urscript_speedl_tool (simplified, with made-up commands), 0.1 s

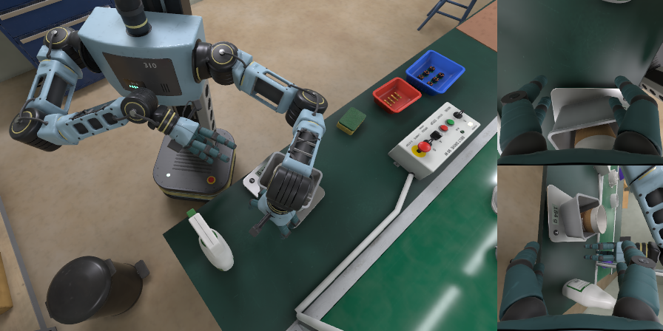R -68 558 323, 80 53 -27, 41 -82 -40, 112, tips 19 -66 131, 19 66 131, -19 66 131, -19 -66 131. L 73 633 173, -4 100 3, -73 -5 68, 95, tips 19 57 132, 19 -55 132, -19 -55 132, -19 55 132. Camera 723, 2 89 46, 100 -2 0

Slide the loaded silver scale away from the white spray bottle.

right: speedl(in_tool([0.000, 0.000, 0.000, 0.00, 0.00, 0.00]), a=5)
right: rq_move(0)
right: set_thumb([0.000, 0.000, 0.000])
right: set_index([0.000, 0.000, 0.000])
right: set_middle([0.000, 0.000, 0.000])
right: set_ring([0.000, 0.000, 0.000])
left: speedl(in_tool([0.017, 0.033, 0.044, 0.12, -0.14, 0.04]), a=5)
left: rq_move(0)
left: set_thumb([0.000, 0.000, 0.000])
left: set_index([0.000, 0.000, 0.000])
left: set_middle([0.000, 0.000, 0.000])
left: set_ring([0.000, 0.000, 0.000])
